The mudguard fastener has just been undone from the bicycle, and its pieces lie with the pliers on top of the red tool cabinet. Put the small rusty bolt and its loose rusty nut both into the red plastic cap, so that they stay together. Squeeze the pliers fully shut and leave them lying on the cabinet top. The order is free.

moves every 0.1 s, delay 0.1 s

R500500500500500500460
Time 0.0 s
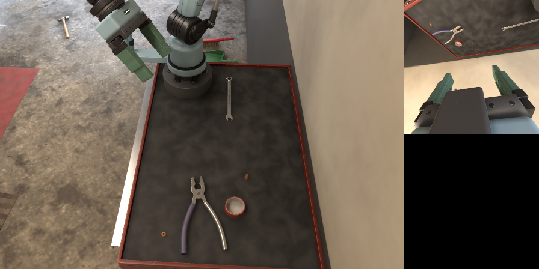C553 R476613382560573468528518594094

R500503494499498503460
R500509485498495507460
R501518472495490514500
R501527461493486520500
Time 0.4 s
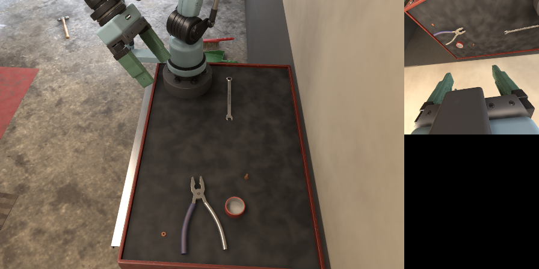C553 R476615378557577470523521595086

R501533455491483524460
R500535454491481525470
R500536456490480525500
R500537457490479524500
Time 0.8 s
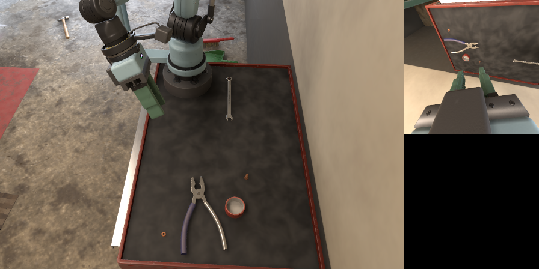C553 R476629361537589472490534594034

R500537459490479524500
R500537461490478524500
R500537463490478523500
R500537464490478522500
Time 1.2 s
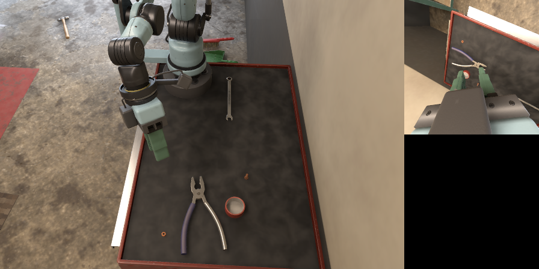C553 R476644344516593468452536580034

R500537465490477522500
R501538466490477523500
R501537468490477522500
R501538469490477522500
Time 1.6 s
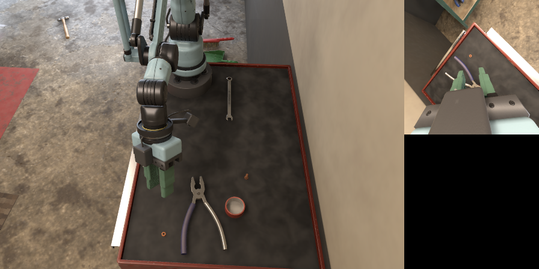C553 R477659330499590457420525555034

R500536473491479520500
R500532477492481517500
R500525483494485513500
R500518488495489510500
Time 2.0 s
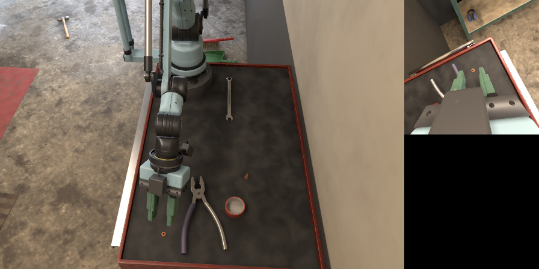C553 R476673320490583445404506527034

R500511494497494506500
R500505497
hold
hold
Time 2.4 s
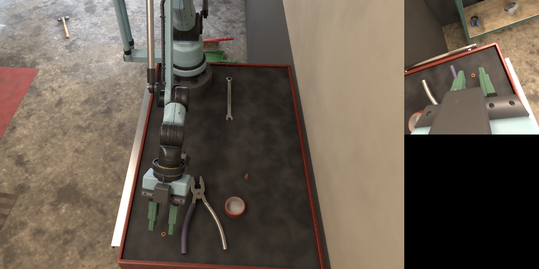C553 R477677317488580441402500520034

R500500500500500500490
R499504497
R498509495500501500500
R498513495
R499515496
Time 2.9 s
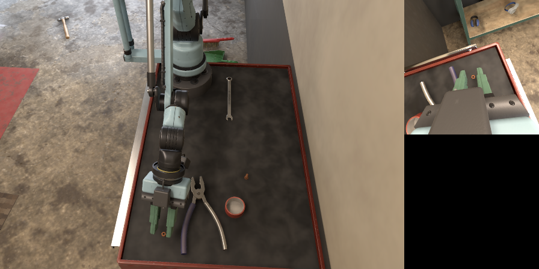C553 R476679316487580441402500520024

R499513498
R500510499
R500505500
hold
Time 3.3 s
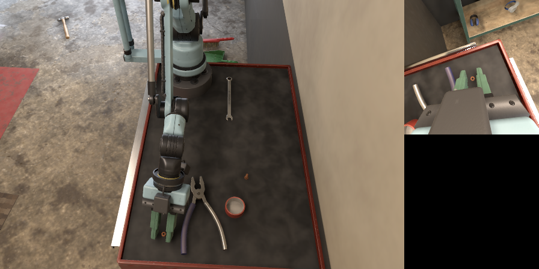C553 R476684315487580441402500521024

hold
R500500500500500500476
hold
hold
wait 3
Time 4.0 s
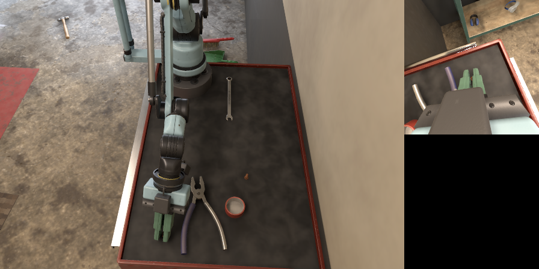C553 R476684315487580441402500521010

R500499500
R500494500
R502487501
R511482505501496500500
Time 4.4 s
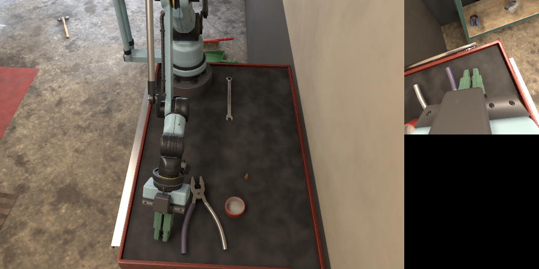C553 R476683315487580441402500521009

R523479509501492500500
R534479513501488500500
R542480515501486500500
R546484517501485499500
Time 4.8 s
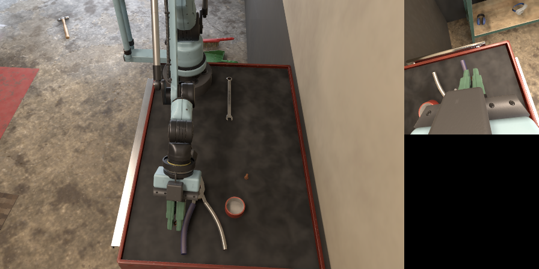C553 R486674319494581441400499509009

R547489518501486499500
R548496519501486500500
R548501518501485500500
R543506516501486500500
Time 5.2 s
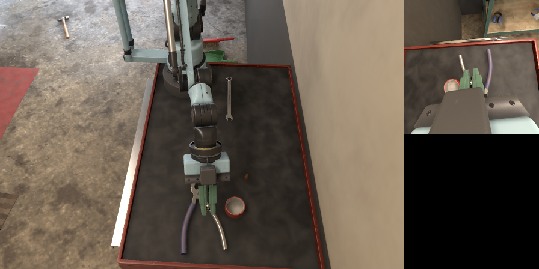C553 R505671326506582442401499489009

R535509514501489499500
R526510510501492499500
R518509507500494500500
R509506503
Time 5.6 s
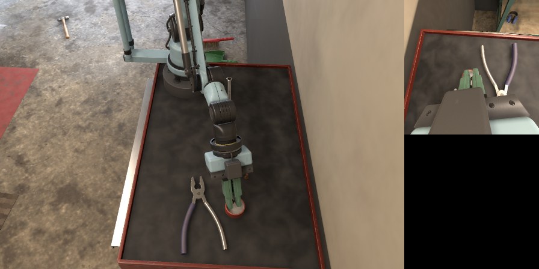C553 R518674331515582445403500475009

R503503501500499500500
hold
R499500500
hold
hold
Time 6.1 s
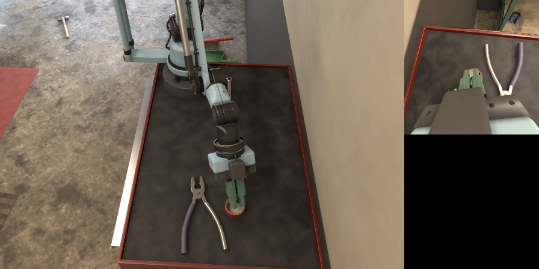C553 R520675332515582445404500473009

R500507500
R500513499500499500500
R500515499
R500512500
hold
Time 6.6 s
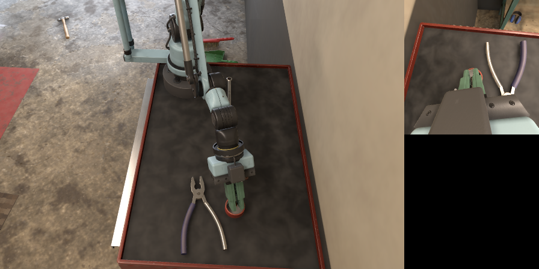C553 R520679332516582445404500472009

R500502500
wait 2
R500500500500500500510
R500500500500500500505
hold
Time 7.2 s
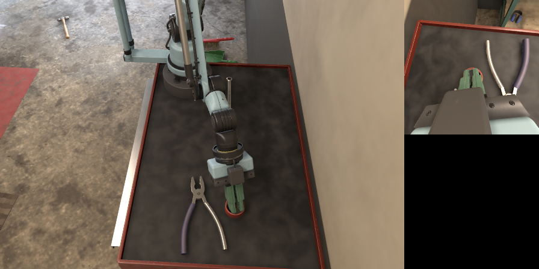C553 R520681332516582445404500472009

hold
R500495500
R500485500
R502479506500499500500
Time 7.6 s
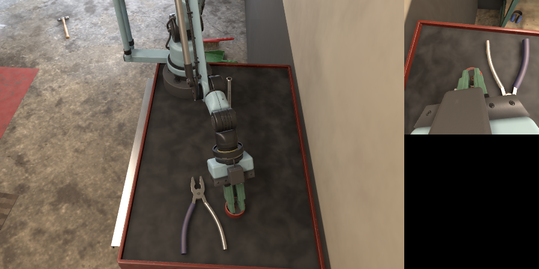C553 R520680332516582445404500472014

R506479517500497500500
R510483529500495500500
R514488538500493500500
R514495539500493500500
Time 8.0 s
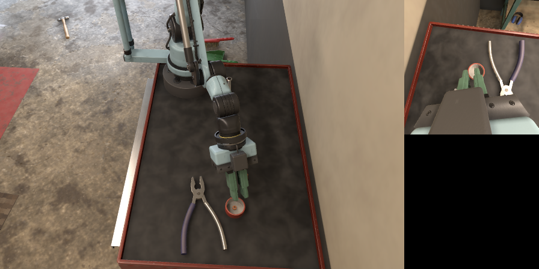C553 R522672338518582446405500469014

R513501537500494500500
R510505529500495500500
R507507520500496500500
R504506512
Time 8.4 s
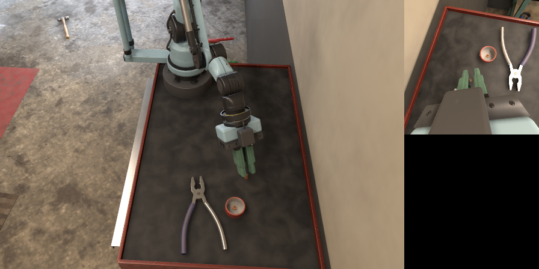C553 R527672352522582447408500461014

hold
R501501501
hold
hold
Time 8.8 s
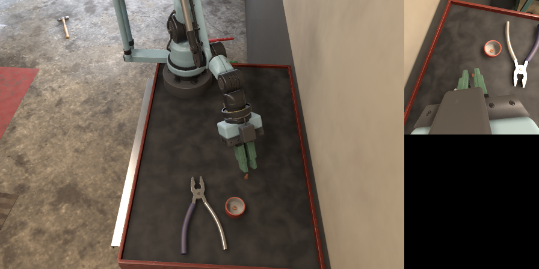C553 R528673355523582448409500459014

R502505498501499500510
R503511496
R503516495
R502517497
R501514499
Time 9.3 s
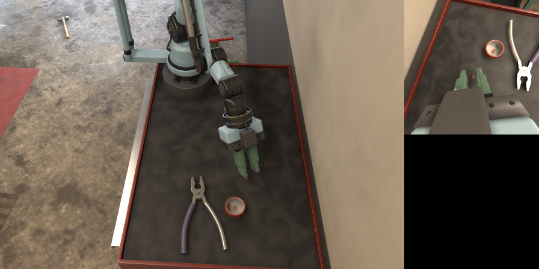C553 R529677354524582448409500458024

R500510500
R500506500
hold
hold
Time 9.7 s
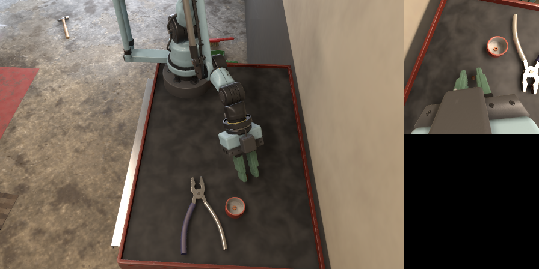C553 R529681354524582448409500458024

hold
R500500500500500500476
hold
hold
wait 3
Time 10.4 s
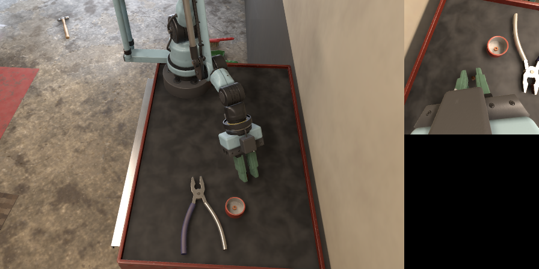C553 R529682354524582448409500458014

hold
hold
R500496500
R500490500
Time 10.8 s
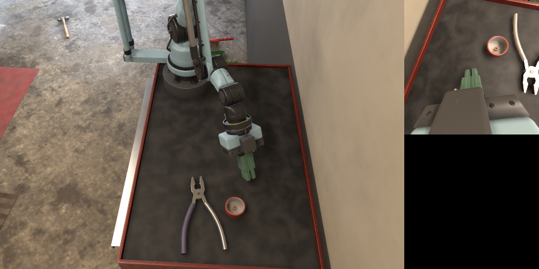C553 R529682354524582448409500458004

R497485495500501500500
R493481486500503500500
R489480475499505500500
R485483467499507500500
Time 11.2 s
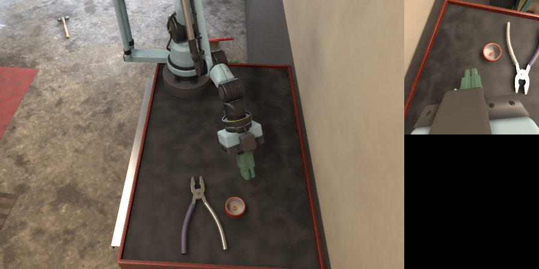C553 R528675350522583448408500461004

R484489464499507500500
R484496466499507500500
R488502472499505500500
R491505480500504500500
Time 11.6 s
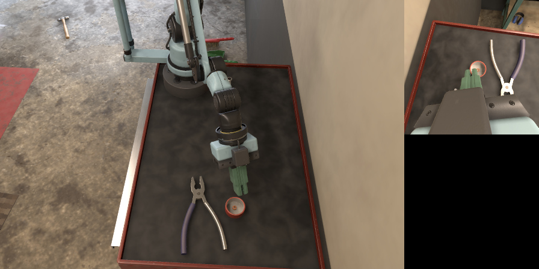C553 R521672336517582446405500469004

R495505489
R497503495500501500500
hold
hold
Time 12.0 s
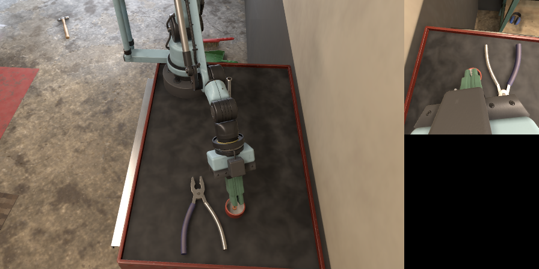C553 R519673332516582445404500472004

hold
R506505503500501500500
R510511505
R509514504
R504513502
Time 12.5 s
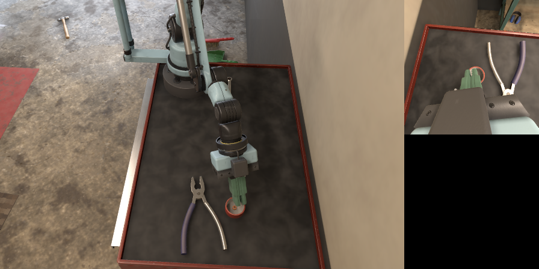C553 R522676333516582445404500473004

R501508500
R500503500
hold
hold
R500500500500500500510
R500500500500500500507
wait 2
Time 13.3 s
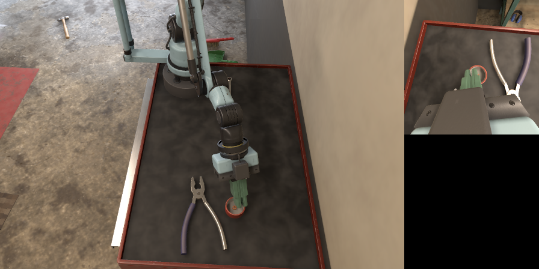C553 R522679334516582445404500473004

hold
hold
R500494500
R500485500
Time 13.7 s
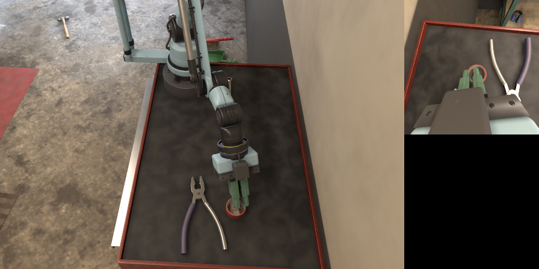C553 R522679334516582445404500473011

R500480500
R500483500
R500489500
hold
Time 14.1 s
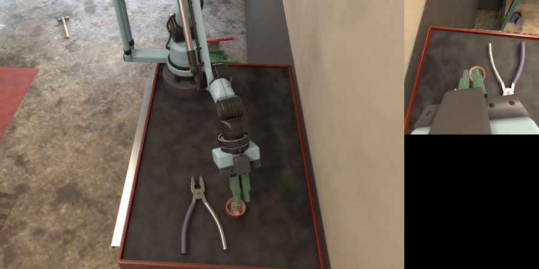C553 R522672334516582445404500473011

hold
hold
R491498498499502500540
R481496497499504500540
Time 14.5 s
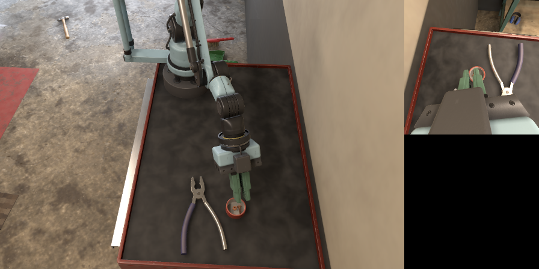C553 R522671333516582445404500473011

R467497495498507500540
R459501493498508499540
R457506492498508500540
R462510494499508500540
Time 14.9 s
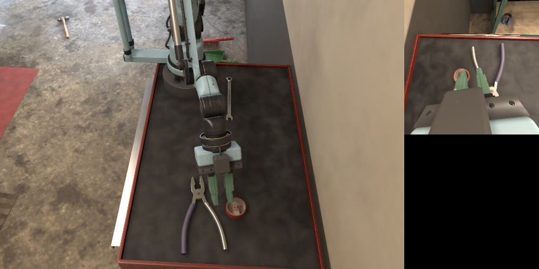C553 R509671331511581442402500482031

R473511496499506500540
R482510497499504500531
R491506498
hold
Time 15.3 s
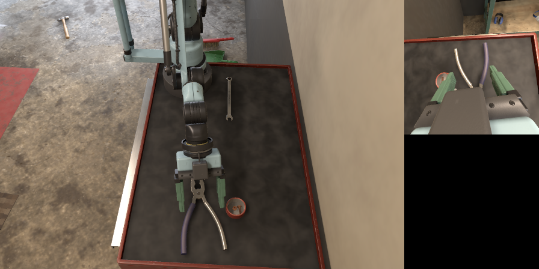C553 R499675330507580440401500489083

R500500500500501500500
R500500500
hold
hold
R500506498
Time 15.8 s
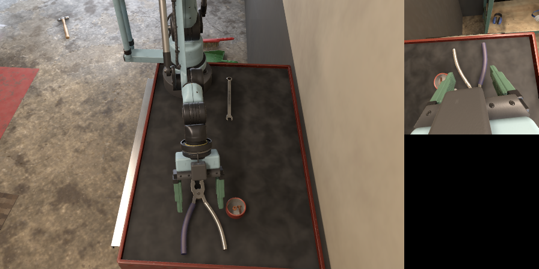C553 R498675330506580440401500490083

R500512496
R500517495
R500519497501499500500
R500516498
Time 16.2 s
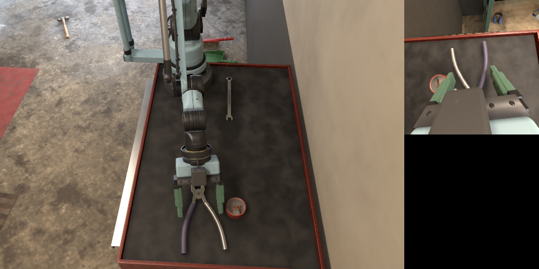C553 R498680328506580440401500490083

R500511500
R500506500
hold
hold
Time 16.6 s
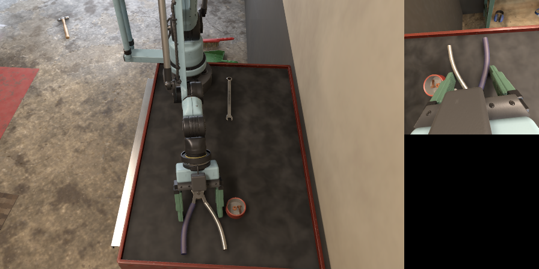C553 R498684328507580440401500489083

hold
R500500500500500500464
hold
hold
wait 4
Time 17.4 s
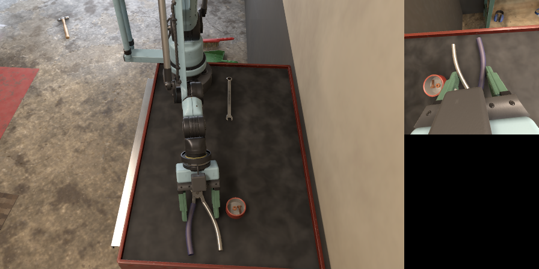C553 R498684328507580440401500489058

hold
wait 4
R500502499500500501519
hold
hold
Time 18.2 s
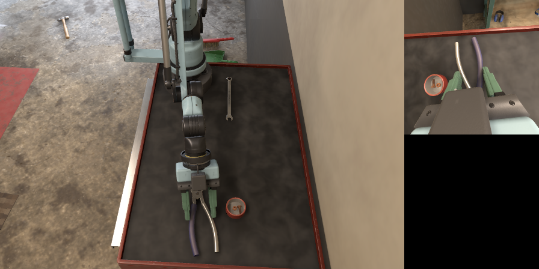C553 R498684328507580440401500489051

hold
hold
hold
R500495501
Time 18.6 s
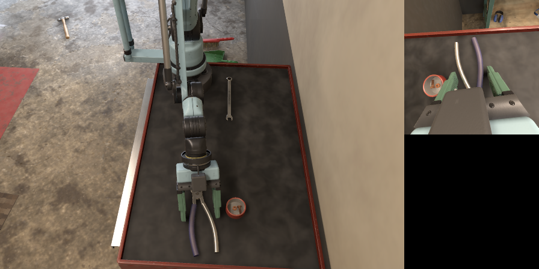C553 R498684328506580440401499489070

R500485501
R500477501
R500472503
R500468508
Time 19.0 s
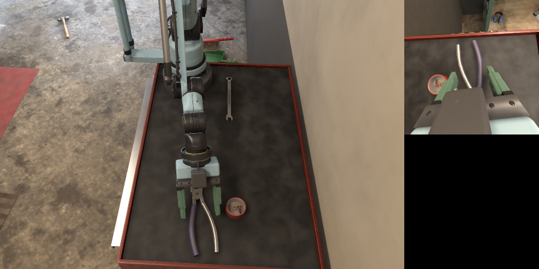C553 R498679328506580440401499489070

R499463515
R498463519
R497466520
R498472518
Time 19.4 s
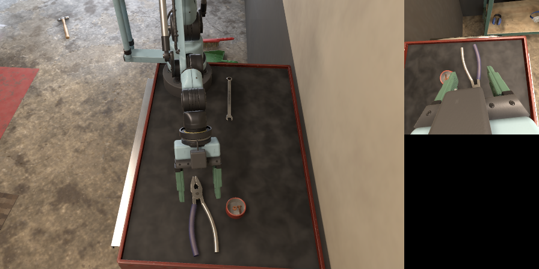C553 R498665333506580441401499489070

R499478513
R499486508
hold
hold
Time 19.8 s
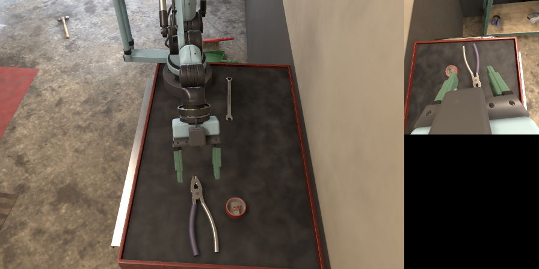C553 R497656339506580440401499489070

R500500499
hold
hold
hold
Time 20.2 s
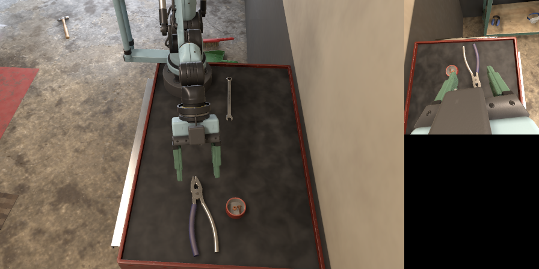C553 R497655339506580440401499489070

hold
hold
hold
hold
